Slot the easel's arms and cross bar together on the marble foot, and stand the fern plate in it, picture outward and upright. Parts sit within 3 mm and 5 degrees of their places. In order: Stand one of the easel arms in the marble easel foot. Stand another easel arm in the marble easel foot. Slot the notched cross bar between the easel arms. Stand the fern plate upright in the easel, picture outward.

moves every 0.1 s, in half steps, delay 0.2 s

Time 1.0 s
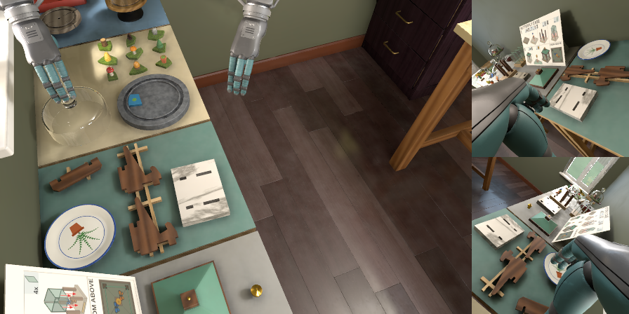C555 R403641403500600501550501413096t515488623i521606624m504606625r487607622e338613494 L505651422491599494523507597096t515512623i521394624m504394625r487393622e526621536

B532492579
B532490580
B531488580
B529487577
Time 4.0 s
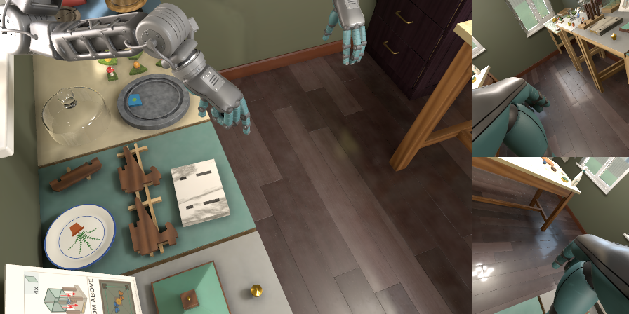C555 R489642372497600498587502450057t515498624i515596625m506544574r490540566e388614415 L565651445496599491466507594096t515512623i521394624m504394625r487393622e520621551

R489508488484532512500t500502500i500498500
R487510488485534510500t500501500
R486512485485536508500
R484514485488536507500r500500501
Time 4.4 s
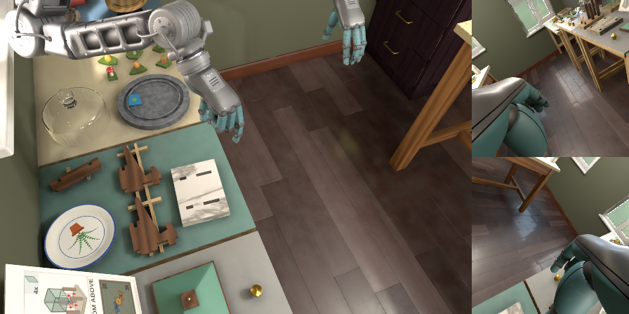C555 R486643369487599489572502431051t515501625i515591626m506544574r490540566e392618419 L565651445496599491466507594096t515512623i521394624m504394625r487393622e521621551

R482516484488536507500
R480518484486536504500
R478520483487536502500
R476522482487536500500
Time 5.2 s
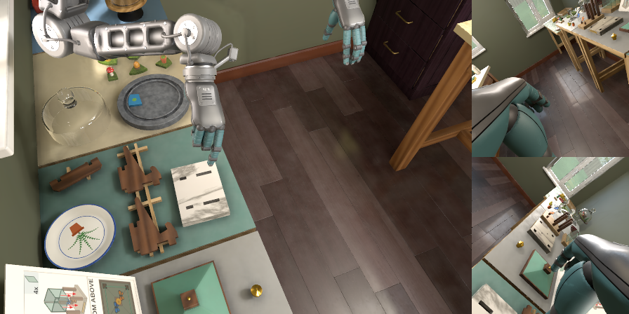C555 R477651362474595482527489404052t515501625i515592625m506544574r490540566e400623428 L565651445496599491466507594096t515512623i521394624m504394625r487393622e520621551

R470528481490536493500
R468530482491534489500e496500501
R466530482489534486500e488496492
R463530478490534485500e493498504
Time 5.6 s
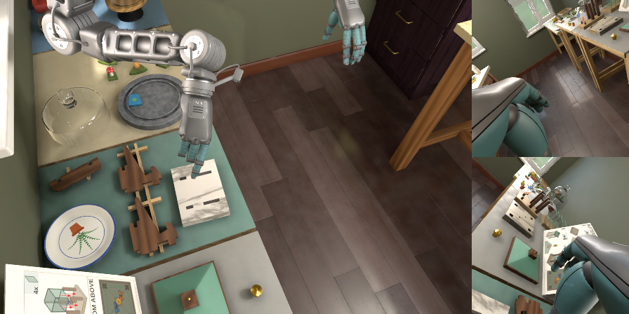C555 R471657358473595482500481402052t515501625i515592625m506544574r490540566e402625432 L565651445496599491466507594096t515512623i521394624m504394625r487393622e520621551

R466532482491532483500e491496508
R465534483489530480500e484494499
R461532482490530478500e485494508
R461532482490530476500e487496515
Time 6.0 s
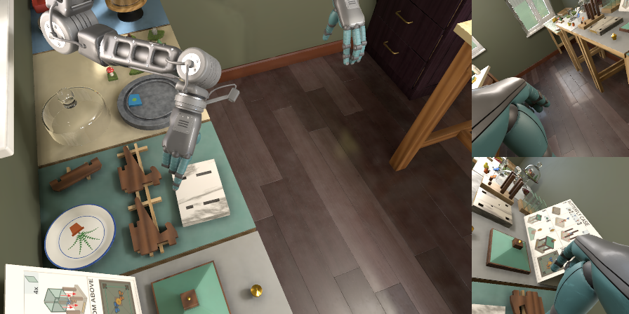C555 R464664354480596480474475407052t515501625i515592625m506544574r490540566e399624432 L565651445496599491466507594096t515512623i521394624m504394625r487393622e520621551

R463534485490528476500e480492503
R463534483490526476500e480492504
R461534482491526474500e480490503
R465532483489526474500e479490500
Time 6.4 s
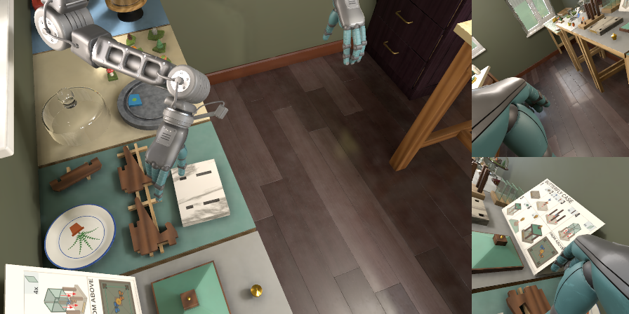C555 R456671350492597475451475417052t515501625i515592625m506544574r490540566e396622434 L565651445496599491466507594096t515512623i521394624m504394625r487393622e520621551

R463530483489526474500e485494508
R463530483490526472500e488496511
R463532483490524472500e483490501
R464532481490524472500e485492502
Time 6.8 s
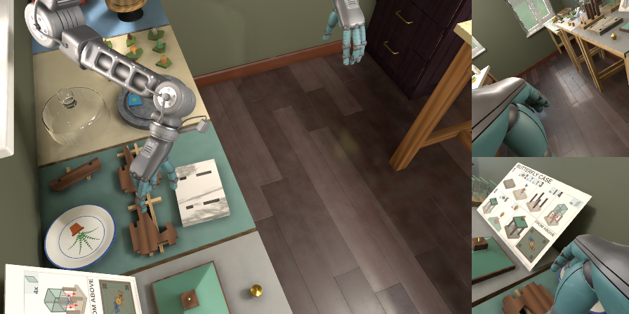C555 R448678346505595468431480430052t515501625i515592625m506544574r490540566e392621435 L565651445495599491466507594096t515512623i521394624m504394625r487393622e520621551

R466530482490524472500e493496510
R467538484490522472500e489494501
R467548484491522474500e493496496
R472552483492520477500e504502499
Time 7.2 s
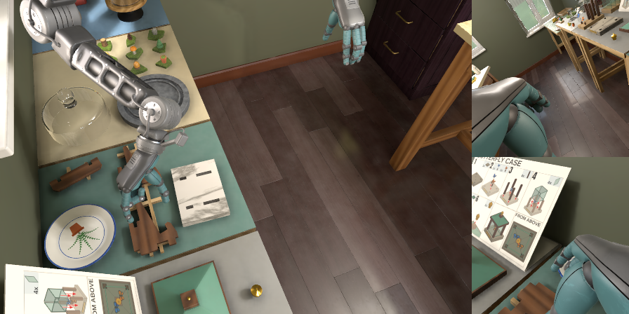C555 R441684342518589459417491445052t515501625i515592625m506544574r490540566e390619436 L565651445496599491466507594096t515512623i521394624m504394625r487393622e520621551

R486546492494512486500e512508501
R494534498498506493500
R498516499
R500504500500500500500
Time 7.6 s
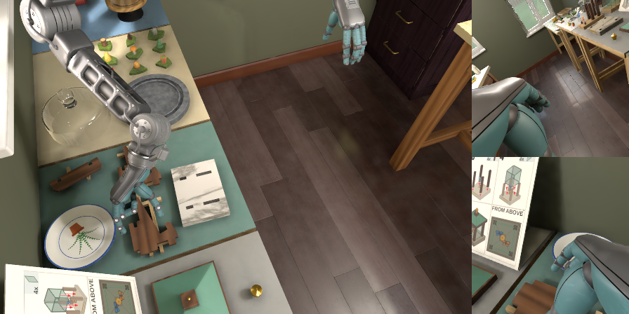C555 R437694339524584451411500455052t515501625i515592625m506544574r490540566e391620435 L565651445496599491466507594096t515512623i521394624m504394625r487393622e520622551

hold
hold
R496512499501500502500
R493526496503500503500
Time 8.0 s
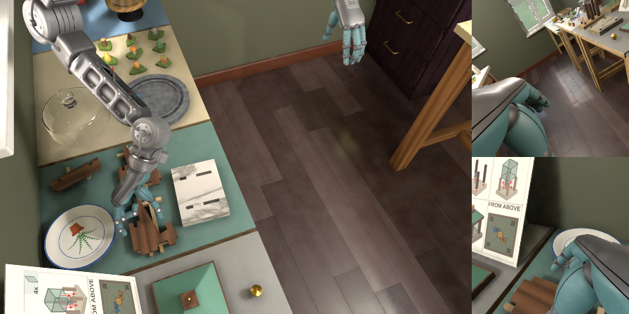C555 R436695339524584451410500455052t515501625i515592625m506544574r490540566e391620435 L565651445496599491466507594096t515512623i521394624m504394625r487393622e521622551

R495530496503500503500
R498528499
R499526502
R499522502
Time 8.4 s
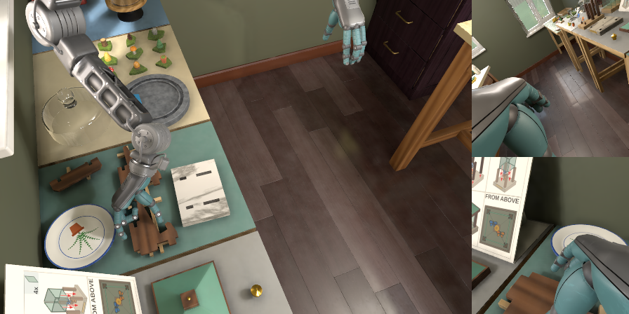C555 R435701339523585453410499456052t515501625i515592625m506544574r490540566e394621434 L565651445496599491466507594096t515512623i521394624m504394625r487393622e521622551

R500514500
hold
R500500500
Rt500505500i500494500
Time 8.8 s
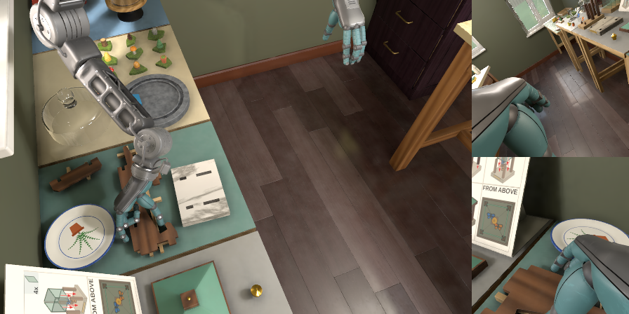C555 R435704339523585453410499456052t515501625i515592625m506544574r490540566e395622434 L565651445496599491466507594096t515512623i521394624m504394625r487393622e521622551

Rt500511500i500488500
Rt500511500
Ri500492500m500500499r500500499
Rt501520498i501480498m500500497r500500497
Rt502535493i503466492
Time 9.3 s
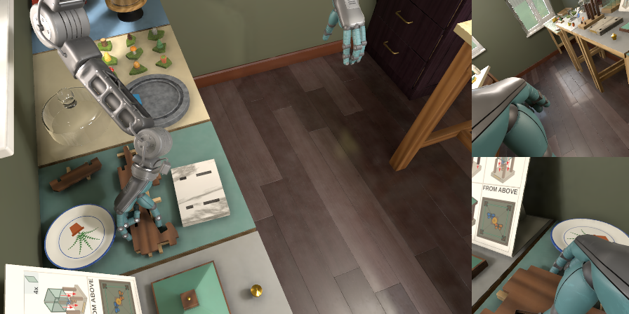C555 R435704339523585453410499456040t515509625i515583625m506544574r490540566e395622434 L565651445496599491466507594096t515512623i521394624m504394625r487393622e521622551

Rt503539492i504464491m500500497r500500497
Rt503539490i505462489m500500497r500500497
Rt502535492i503467492m500500497
Rt502530494i501471494m500500497r500500497
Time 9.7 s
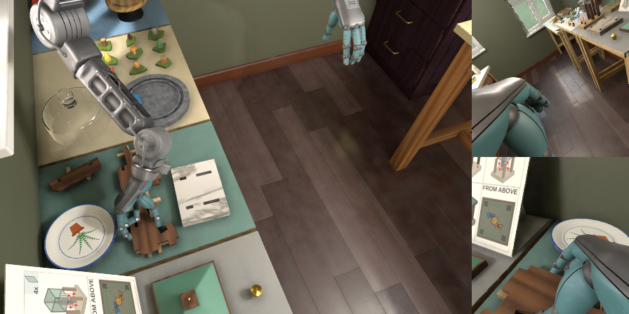C555 R435704339523585453410499456037t515511625i516581626m506544570r490541562e395622434 L565651445496599491466507594096t515512623i521394624m504394625r487393622e521622551

Rt502525496i501475495m500500497
R500498500t501518498i502482498m500500497r500501497
R500486500t501513499i502488499m500500497r500501497
R502468501499496502500t500510499i501490499m500500497
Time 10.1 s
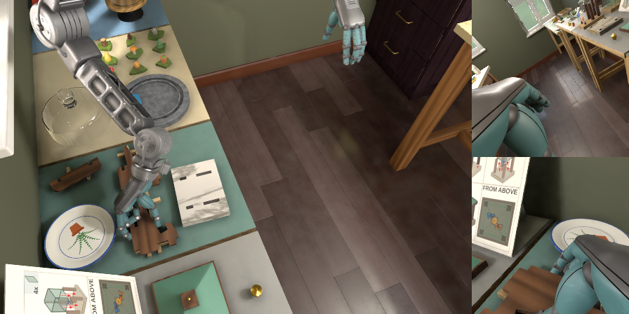C555 R435704339523585453410499456038t515510625i515582625m506544566r490541559e395622434 L565651445496599491466507594096t515512623i521394624m504394625r487393622e521622551

R507454504496488505500m500501498r500501498e470484502
R515448506493478510500t501515499i501485499e463480497
R521456506492470514500t502520498i502480498r500501499e466480496
R523470507489468516500t502522497i502478497e471482493
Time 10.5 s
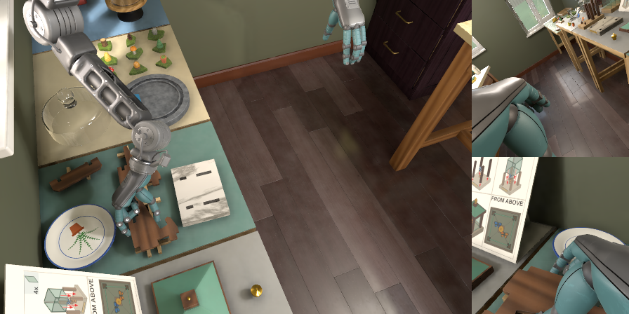C555 R437695340523585453415495448039t515510624i515582625m506545563r490542556e390619434 L565651445496599491466507594096t515512623i521394624m504394625r487393622e521621551

R525480507489466517500r500501500
R525486507489464517500m500500499
R525488507489466517500
R523488507489466517500t501520498i502480497
